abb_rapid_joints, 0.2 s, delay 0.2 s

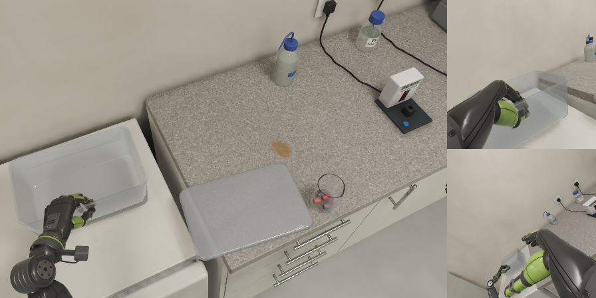R joints 73 34 -15 108 -79 74 -95, 400 -73 463, -33 94 -14, 95 32 -4, 96, tips 15 -12 123, 21 106 124, 4 106 125, -13 107 122, -28 104 102. L joints -5 35 67 99 66 -71 -11, 353 636 84, 60 -13 -79, -73 -50 -47, 0, tips 18 -39 124, 23 -53 126, 8 -49 125, -12 -45 120, -27 -49 109. Torso joints 423. Camera 54 218 990, 53 15 -83, 32 -95 3
T_ROB_R: MoveAbsJ [72.6,34.3,-14.7,108.0,-79.5,73.6,-95.4], vmax, fine, tool0;
T_ROB_R: g_MoveTo 96.0;
T_ROB_R: Set_thumb [14.9,-12.0,123.1];
T_ROB_R: Set_index [21.1,105.6,124.2];
T_ROB_R: Set_middle [3.9,106.3,125.3];
T_ROB_R: Set_ring [-12.6,106.7,121.6];
T_ROB_R: Set_little [-28.2,104.3,102.2];
T_ROB_L: MoveAbsJ [-5.3,34.6,67.1,99.1,66.3,-71.1,-11.1], vmax, fine, tool0;
T_ROB_L: g_MoveTo 0.0;
T_ROB_L: Set_thumb [17.8,-39.4,123.9];
T_ROB_L: Set_index [22.7,-53.1,125.8];
T_ROB_L: Set_middle [8.1,-48.7,125.0];
T_ROB_L: Set_ring [-12.2,-45.0,120.4];
T_ROB_L: Set_little [-27.1,-48.6,108.8];
Set_torso [423.5];

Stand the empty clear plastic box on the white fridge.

T_ROB_L: MoveAbsJ [-5.5,32.0,66.5,96.4,67.2,-69.4,-14.2], vmax, fine, tool0;
T_ROB_L: Set_thumb [12.4,-71.0,107.7];
T_ROB_L: Set_index [18.7,-32.4,115.7];
T_ROB_L: Set_middle [5.2,-38.1,117.8];
T_ROB_L: Set_ring [-11.1,-41.2,118.5];
T_ROB_L: Set_little [-27.0,-48.7,108.8];
